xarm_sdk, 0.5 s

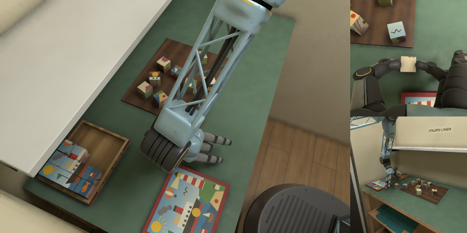R 642 127 41, 8 -56 -82, -98 -18 2, 32, tips 0 -29 158, 30 115 165, 0 26 160, -30 110 168. Camera 482 459 738, 29 -45 -84, -83 -56 1
arm.set_servo_cartesian([642.3, 127.2, 40.8, 178.5, -34.5, -79.1])
arm.set_gripper_position(179)
arm.move_thumb(0.0, -29.4, 157.6)
arm.move_index(30.3, 115.2, 165.1)
arm.move_middle(0.0, 26.1, 159.7)
arm.move_ring(-30.3, 110.3, 168.0)

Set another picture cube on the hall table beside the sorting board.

arm.set_servo_cartesian([642.7, 126.3, 55.2, 178.9, -27.2, -89.1])
arm.set_gripper_position(227)
arm.move_thumb(0.0, -33.0, 157.5)
arm.move_index(30.3, 118.0, 162.6)
arm.move_middle(0.0, 29.8, 159.7)
arm.move_ring(-30.3, 115.8, 164.0)
